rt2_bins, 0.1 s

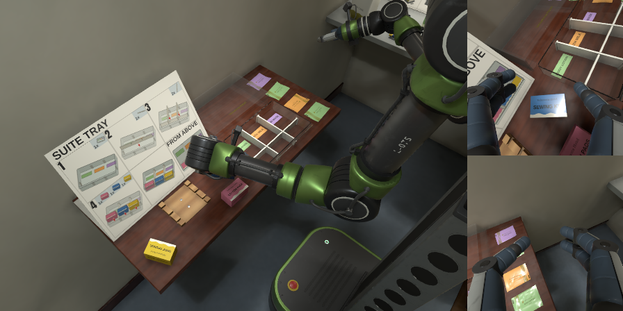R 508 -354 221, 72 -26 -64, -34 -94 0, 44, tips 0 -31 145, 12 30 147, -12 30 147. L 489 182 100, 52 -55 -66, -85 -44 -30, 86, tips 0 52 146, 12 -51 147, -12 -51 147. Base. Camera 56 664 895, 40 -47 -79, -74 -67 2

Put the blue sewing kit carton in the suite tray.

0 128 128 128 128 128 128 167 128 128 128 128 128 128 128 128 128 127 132 125 122 133 132 80 128 128 128 128 128 128 128 128 128 128 128 128
